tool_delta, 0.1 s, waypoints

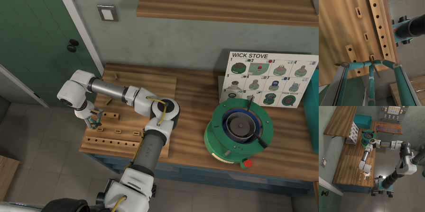R -356 926 375, 0 100 0, -81 0 -59, 1, tips 0 -7 198, 8 5 200, -5 1 199. Base. Camera 1893, -4 89 45, 100 4 0

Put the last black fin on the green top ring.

R558451438500500444501t500508497i484490493m513495494 B500499500
